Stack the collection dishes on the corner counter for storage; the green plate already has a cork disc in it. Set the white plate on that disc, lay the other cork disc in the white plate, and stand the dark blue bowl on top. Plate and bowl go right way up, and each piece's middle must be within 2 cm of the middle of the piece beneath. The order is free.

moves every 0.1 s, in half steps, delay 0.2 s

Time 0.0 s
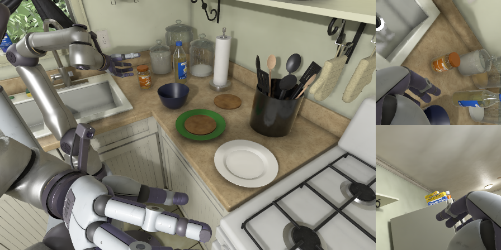C539 R497558282597525497514436424105t516488636i528615637m506616638r482616634 L438586474581515557552436444106t517512636i528385637m506384638r482384634

hold
R503510514497498501500t500506501i499494501m500494500r501494500
R504528537491494503500t500511501i499489501m500488500r501488500
R508542556487492505500t500511501i499488500m500488500r501488500
R509550569484492506500t500512500i499490500m500488500r501489500
R509554573484490506500t500511500i499490500m500488500r501489500
R510554572484490506500t500511500i499489500m500488500r501489500
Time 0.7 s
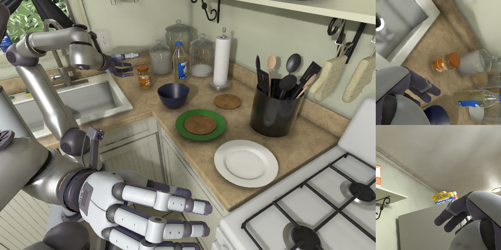C539 R499566293596528499519430431084t517501637i527601638m506602638r484602634 L438586474581515557552436444106t517512636i528385637m506384638r482384634

R510556572483490508500t500511500i499490500m500488500r501489500
R510554572483490508500t500510500i499490500m500488500r501488500
R510554572484490506500t500509500i499489500m500488500r501488500
R510552572486490507500t500509500i499488500m500488500r501488500
R510554572484490509500t500509500i499487500m500488500r501487500
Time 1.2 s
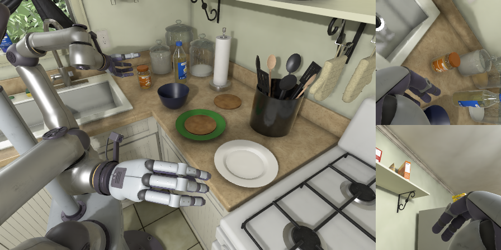C539 R501582313594533503529421446049t517518637i525585638m506582638r485584634 L438586474581515557552436444106t517512636i528385637m505384638r482384634

R510554572483490508500t500510500i499493500m500494500r501494500
R511554570484490506500t500510500i499493500m500495500r500495500
R510554572484490506500t501510498i499492498m500496499
R509554573483490508500t500502500i500497500m500498500
R509554573483488508500t500504499i500497499m500498499
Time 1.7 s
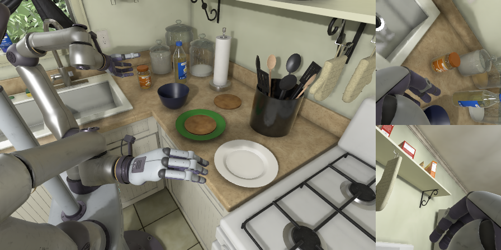C539 R504596333592539506538416461021t517532637i524569638m506570638r486571634 L438586474581515557552436444106t517512636i528385637m506384638r482384634

R510554572484488506500t501514496i499493498m500496498
R510554572484490506500t499500500i500501500m500501500
R511554573483490508500m500502501
R510552572483490508500t499492502
R510554572484490506500
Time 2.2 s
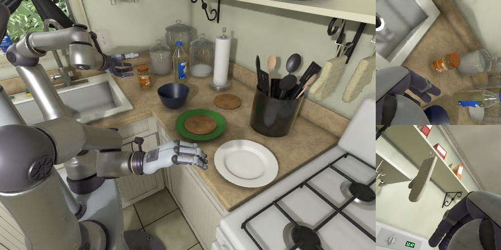C539 R506612353588546508547414479015t517536636i524567637m506569637r486571634 L438586474581515557552436444106t517512636i528385637m506384638r482384634

R510554574484490506500i500501500
R510554572484490506500
R509552569484490506500
R510554572484488506500
R510554572484488506500
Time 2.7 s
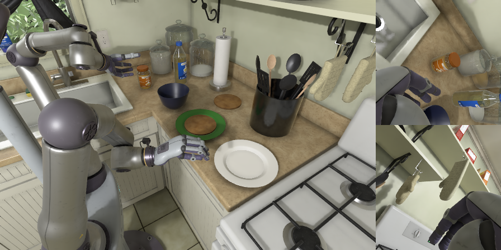C539 R509626373585552507552415497020t516533637i524569638m506570638r486571634 L438586474581515557552436444106t517512636i528385637m506384638r482384634

R515560563485490504500
R522568553487492501500
R527568535493496496500
R527560518498498492500
R524550507500498493500
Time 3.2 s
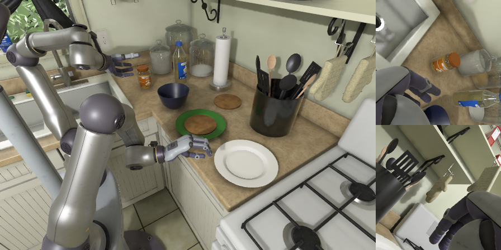C539 R514643388584554507553416511020t516533637i524570638m505570638r486571634 L438586474581515557552436444106t517512636i528385637m506384638r482384634

R521538502502498494500
R513524502
R504510501
hold
hold
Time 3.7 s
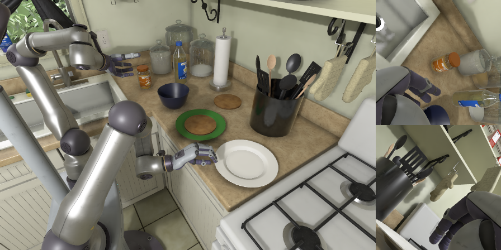C539 R519652389586550508549414511020t516533637i524570638m506570638r486571634 L438586474581515557552436444106t517512636i528385637m506384638r482384634

hold
R500502500
R503506499
R504510501
R504510501
R502510501
R502510501
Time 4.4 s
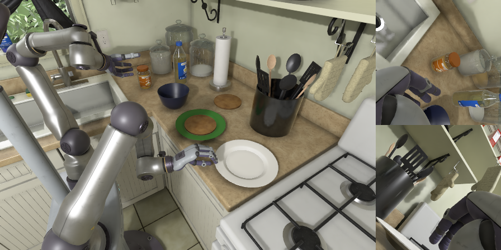C539 R519654390586550508549414512020t516533637i524570638m506570638r486571634 L438586474581515557552436444106t517512636i528385637m506384638r482384634

R502512501
R503512499
R503510499
R500510500
R500510500
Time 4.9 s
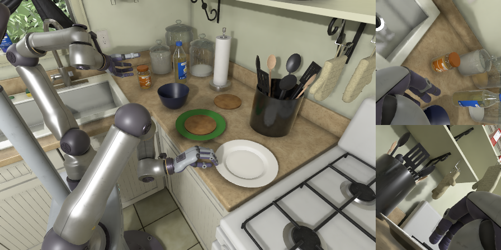C539 R520657390586550508549414511019t516534636i524570638m505570638r486571634 L438586474581515557552436444106t517512636i528385637m506384638r482384634

R500498500
Rt501496501
hold
hold
hold
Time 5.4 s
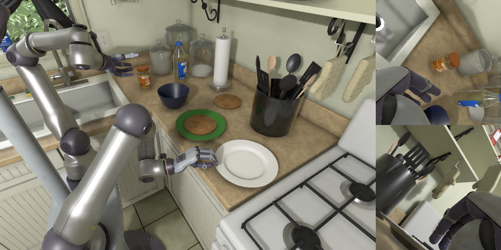C539 R520657390586550508549414512019t517534636i524570638m506570638r486571634 L438586474581515557552436444106t517512636i528385637m506384638r482384634

hold
R504500501
R507498500t500498501
R514498500
R522500503
R527502503
R525500502
R521500502
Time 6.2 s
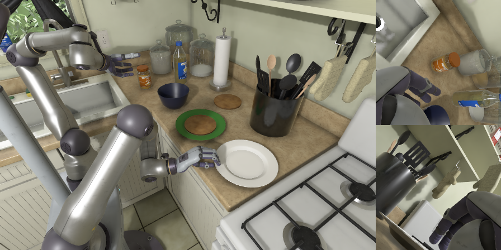C539 R524657390586550508549414512020t517533637i524570638m506570638r486571634 L438586474581515557552436444106t517512636i528385637m506384638r482384634

R516500501
hold
hold
hold
Rt500506500i500496500m500495500r501494500
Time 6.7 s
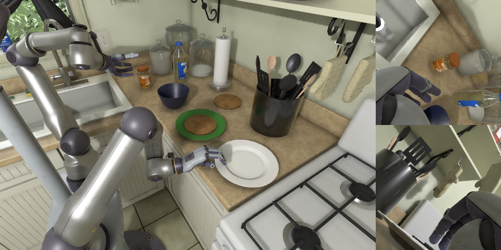C539 R528657390586550508549414512020t517533637i524570638m506570638r486571634 L438586474581515557552436444106t517512636i528385637m505384638r482384634

hold
Rt500507499i500496500m500495500r501494500
Rt500506499i500496500m500495500r501494500
Rt500505500i500496500m500495500r501494500
Ri500496500m500495500r501494500
Rt500504500i500496500m500495500
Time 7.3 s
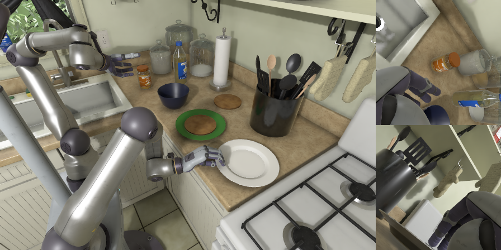C539 R528657390586550508549414512006t517541637i524564638m506562638r487562634 L438586474581515557552436444106t517512636i528385637m506384638r482384634

Rt500500499i500495500m500499500
Rt500503499i500499500m500499499r500498499
Rt501513496i500496498m500497498r500497499
Rt502523492i499491496m500494497
Rt503528488i499486494m500492496r500496498
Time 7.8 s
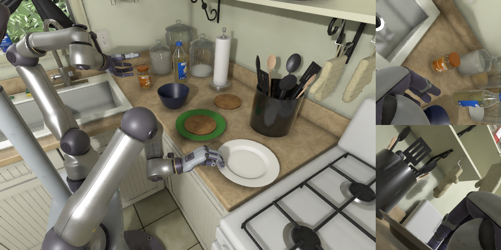C539 R528657390586550508549414512002t517541637i523560638m505559638r488557634 L438586474581515557552436444106t517512636i528385637m505384638r482384634

Rr500495498
Rt502526489m500492496
Rr500496498
Ri499486494
hold
R500488500499500497500
R499466502499500494500
R497440505498500492500
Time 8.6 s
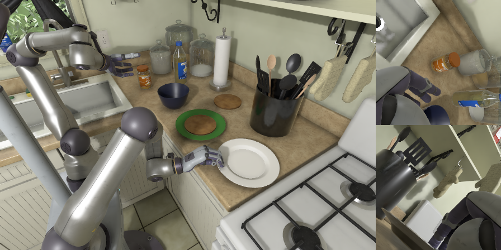C539 R528656390586550508549414512000t517544637i523560638m506558638r488556634 L438586474581515557552436444106t517512636i528385637m506384638r482384634

R494418508498498489500
R486412517499494487500
R474416535499490487500t501524490i499484493m500492496
R462436554499488490500
R453452567500486493500
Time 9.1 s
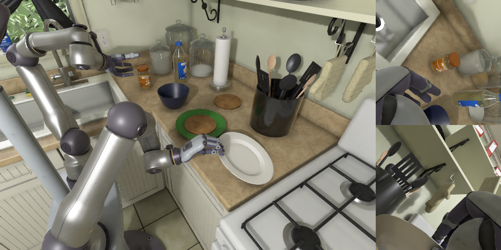C539 R525635395591541511539409515000t518546636i523562638m505558638r488556633 L438586474581515557552436444106t517512636i528385637m505384638r482384634

R449472576502484494500
R446488580502482494500t500522490i499482492
R444500583502482494500
R445508579502482494500
R445516581503480492500
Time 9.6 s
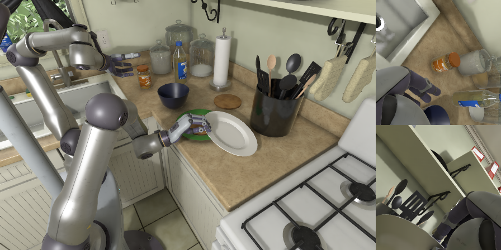C539 R512628414590536523532407519000t518546636i523562638m506559638r488556633 L438586474581515557552436444106t517512636i528385637m506384638r482384634

R446518580503482492500
R449520576502482494500
R452522571502484497500
R460522560502486497500
R468518548502488497500
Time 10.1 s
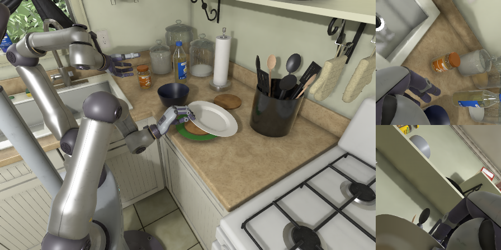C539 R496633438587530539523405522000t518546636i523562638m505559638r488556633 L438586474581515557552436444106t517512636i528385637m506384638r482384634

R479512532501492498500
hold
hold
hold
Rt499521491i498481492m500491495
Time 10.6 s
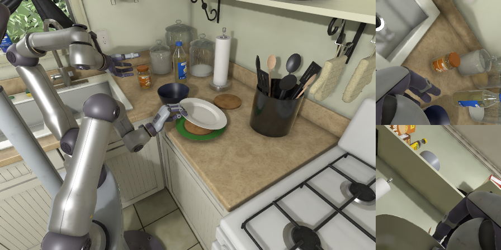C539 R491635445585529545521405523000t518546636i523562638m505559638r488556633 L438586474581515557552436444106t517512636i528385637m505384638r482384634

R500502500
R499516497497498498500
R497530493492498497500
R496536492491498503500
R494534494489498509500
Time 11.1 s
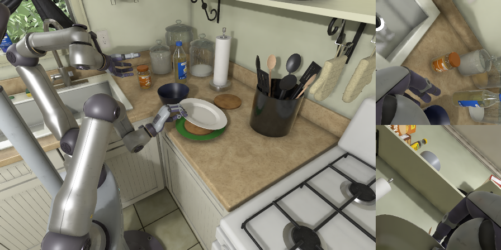C539 R491638445584529545520405525000t518546636i523562638m506558638r488556633 L438586474581515557552436444106t517512636i528385637m506384638r482384634

R494530494490500515500
R492528494489500519500
R492526497489500519500
R494524498491500518500
R497518498493500514500
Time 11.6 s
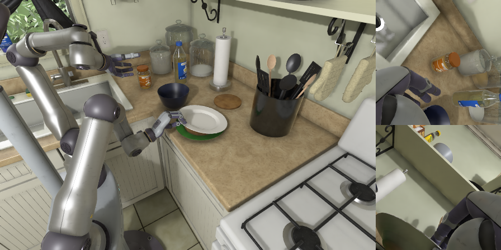C539 R489648443579545542532412535000t517545637i523560638m505558637r488555633 L438586474581515557552436444106t517512636i528385637m506384638r482384634

R498512499493500510500
R498510499494500508500t499524490i499484493m500493497r500499500
R498508499496500507500
R500506500497500505500
R500502500
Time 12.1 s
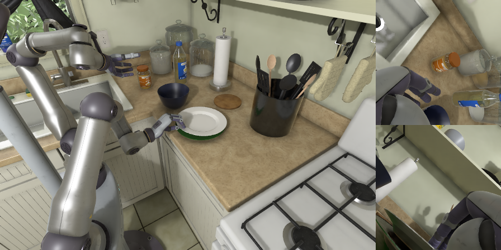C539 R488652443575554539539417539000t517543637i523560638m506557637r488555633 L438586474581515557552436444106t517512636i528385637m506384638r482384634

hold
hold
hold
Lt519490502i501492497m500496500r500499500
Lt552458496i503477488m500486497r499491497
Lt564425477i504468480m500468491r498481493
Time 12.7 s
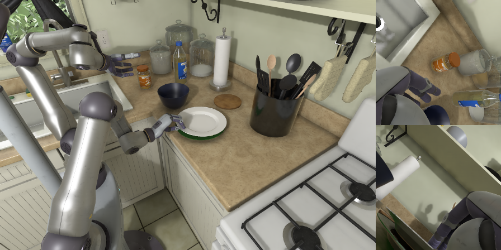C539 R488652443574555539540418540000t517543637i523560638m505557637r488555633 L438586474581515557552436444106t521510637i529383637m505383638r482384634

Lt540405455i504467473m500457480r497470485
Lt494413450m500467481r497468478
Lt475446468m500482486r498482487
Lt483480488i500497496m500491491r499489490
Lt489494498i500499498m500494494r499494493
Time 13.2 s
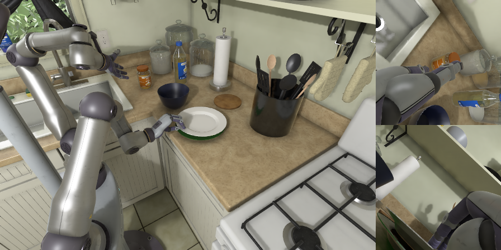C539 R488652443574555539540418540000t517543637i523560638m505557637r488555633 L438586474581515557552436444037t572392584i533343607m505336617r478346613

Rt499519492i499488495m500495497 L504498501t495497499
Rt499507498i500496498m500498499 L523482506506504494500t496498500r500497496
R500498500t500499500i500501500m500501500r500501500 L544464513515506488500r500499499
Rt500499500i500502500m500502500r500502500 L561448517522510486500t499500500
R500498500t500499499i500502500m500502500r500503500 L574438516526512483500
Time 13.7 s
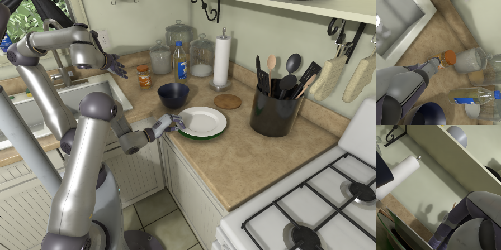C539 R488652443574555539541418540001t517541638i523561638m505558637r488555633 L443582476583509556548437439034t562386582i533341606m505330611r478339606

R497498498t500499499i500502500m500503500r500503500 L579434515526514483500
R493498496t500495499i501505500m500506500r499507500 L583432513527516485500
R486496493t499495500m500506500r499509500 L581434509529518486500
R479496488t499497500i500502500 L583434503531518487500
R470494484 L583438498532520488500
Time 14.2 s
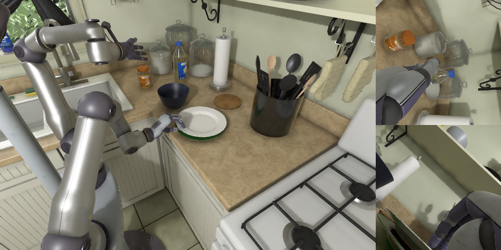C539 R487651442574555539541418540011t517537636i524566638m505564637r487563633 L465563479589485543530449419034t561386582i533341606m506330611r478339606

R467490480 L583444495533520491500
R472472467500502500500t500501500 L580448491531520494500
R486458449502504501500 L582454485531522497500
R519462433501506503500 L582462483533524498500
R552474422501508503500 L580470481531522501500
